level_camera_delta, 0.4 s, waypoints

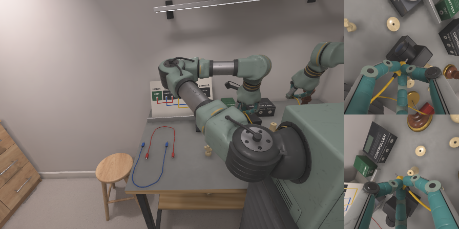R 516 378 706, 3 87 49, -5 50 -87, 3, tips 0 -5 143, 11 4 145, -11 5 145. L 279 402 645, 7 93 36, 18 -37 91, 4, tips 0 6 143, 11 -4 145, -11 -4 145. Base. Camera 629, -5 51 86, 99 10 0

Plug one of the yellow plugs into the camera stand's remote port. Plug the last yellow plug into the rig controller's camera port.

R500500500500500500513t500500501i467493476m533493476 L556514459509497502513t501500501i467506476m532506477 B500500500
